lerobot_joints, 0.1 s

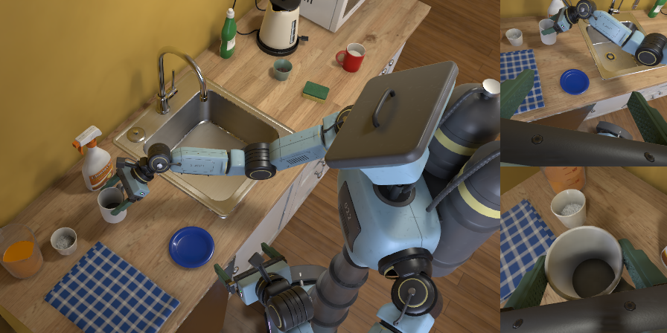R joints 41 11 0 56 -147 51 -31, 705 -282 298, 75 25 -61, 31 -95 -1, 79. L joints 58 41 -26 127 -88 81 1, 389 94 620, 27 -78 -56, -95 -32 -2, 110. Torso joints 472. Camera 562 558 1733, -17 -53 -83, -98 17 10
{"right_j1.pos": 41.4, "right_j2.pos": 10.9, "right_j3.pos": -0.3, "right_j4.pos": 56.3, "right_j5.pos": -146.8, "right_j6.pos": 51.1, "right_j7.pos": -31.0, "right_grip.pos": 72, "left_j1.pos": 58.0, "left_j2.pos": 41.3, "left_j3.pos": -25.9, "left_j4.pos": 127.1, "left_j5.pos": -88.5, "left_j6.pos": 81.0, "left_j7.pos": 1.0, "left_grip.pos": 100, "t1.pos": 471.6}

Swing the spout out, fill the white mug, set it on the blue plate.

{"right_j1.pos": 32.4, "right_j2.pos": 13.0, "right_j3.pos": 3.8, "right_j4.pos": 71.2, "right_j5.pos": -149.7, "right_j6.pos": 56.3, "right_j7.pos": -25.9, "right_grip.pos": 63, "left_j1.pos": 58.0, "left_j2.pos": 41.4, "left_j3.pos": -25.8, "left_j4.pos": 127.2, "left_j5.pos": -88.5, "left_j6.pos": 81.0, "left_j7.pos": 1.1, "left_grip.pos": 100, "t1.pos": 471.4}
